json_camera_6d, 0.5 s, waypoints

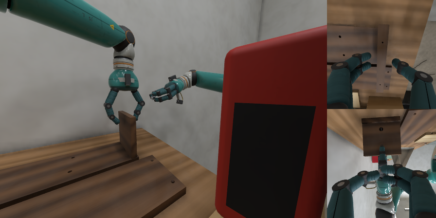R -40 -42 409, -76 45 -47, 57 12 -81, 3, tips 0 -12 130, 12 7 131, -12 9 130. L -123 27 357, 0 99 14, 82 -8 56, 44, tips 0 31 145, 12 -30 147, -12 -30 147. Base. Camera 200, 0 -99 -14
{"right": {"position": [-0.040, -0.042, 0.409], "rotation": [0.314, 0.885, 0.345, 0.568, 0.116, -0.815], "gripper": 0.003, "thumb": [0.000, -0.012, 0.130], "index": [0.012, 0.007, 0.131], "middle": [-0.012, 0.009, 0.130]}, "left": {"position": [-0.123, 0.027, 0.357], "rotation": [-0.567, -0.115, 0.815, 0.824, -0.076, 0.562], "gripper": 0.044, "thumb": [0.000, 0.031, 0.145], "index": [0.012, -0.030, 0.147], "middle": [-0.012, -0.030, 0.147]}, "base": [0.000, 0.000, 0.000]}

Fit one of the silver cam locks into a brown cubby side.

{"right": {"position": [-0.040, -0.042, 0.410], "rotation": [0.313, 0.885, 0.345, 0.568, 0.116, -0.815], "gripper": 0.001, "thumb": [0.000, -0.010, 0.129], "index": [0.012, 0.006, 0.130], "middle": [-0.012, 0.007, 0.129]}, "left": {"position": [-0.123, 0.035, 0.358], "rotation": [-0.567, -0.115, 0.815, 0.824, -0.077, 0.562], "gripper": 0.035, "thumb": [0.000, 0.026, 0.145], "index": [0.012, -0.025, 0.147], "middle": [-0.012, -0.025, 0.147]}, "base": [0.000, 0.001, 0.000]}
